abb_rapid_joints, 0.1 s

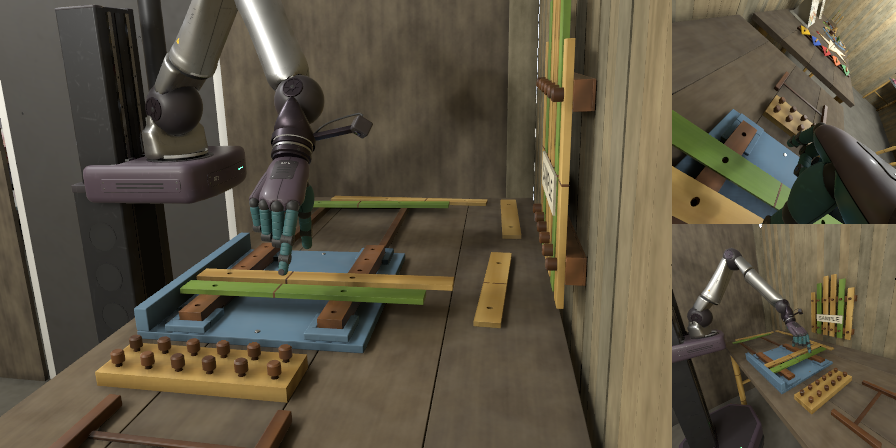R joints 21 39 -20 100 138 -26 -90, 441 -377 96, 0 0 -100, 2 -100 0, 71, tips 15 -12 123, 15 105 124, 6 44 74, -10 40 66, -22 39 59. Torso joints 649. Base. Camera 730 -1173 362, -26 93 -26, 96 26 -5
MoveAbsJ [21.2,39.0,-19.5,100.0,138.1,-26.3,-90.2], vmax, fine, tool0;
g_MoveTo 71.0;
Set_thumb [14.7,-11.8,122.8];
Set_index [15.0,104.6,124.1];
Set_middle [6.1,43.8,74.3];
Set_ring [-9.5,39.9,65.8];
Set_little [-21.5,38.6,59.3];
Set_torso [649.0];
Set_base [0.0,0.0,0.0];

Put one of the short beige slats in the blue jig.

MoveAbsJ [21.5,38.8,-18.9,100.0,137.9,-25.4,-90.9], vmax, fine, tool0;
g_MoveTo 66.6;
Set_thumb [14.7,-5.8,123.8];
Set_index [15.0,101.6,125.0];
Set_middle [6.1,43.8,74.2];
Set_ring [-9.6,40.3,65.0];
Set_little [-21.2,39.0,58.6];
Set_base [-0.1,-0.1,0.0];
